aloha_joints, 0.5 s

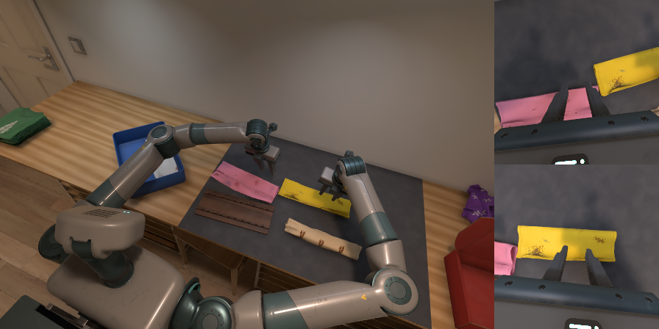R joints 108 62 -92 97 -87 85 -140, 657 -424 983, 30 8 -95, -7 -99 -11, 41. L joints 99 -2 -79 72 82 -90 67, 677 -162 984, 27 -15 -95, -14 -98 12, 40. Torso joints 569. Base. Camera -41 -351 1820, 63 25 -74, 40 -92 3
[1.727, -0.043, -1.382, 1.253, 1.439, -1.570, 1.173, 0.31, 1.886, 1.089, -1.614, 1.686, -1.510, 1.484, -2.448, 0.32, 0.569, 0.000, 0.000, 0.000]

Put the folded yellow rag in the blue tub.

[1.714, -0.270, -1.409, 0.987, 1.378, -1.530, 1.220, 0.31, 1.819, 1.136, -1.599, 1.469, -1.496, 1.455, -2.794, 0.32, 0.570, 0.000, 0.000, 0.000]
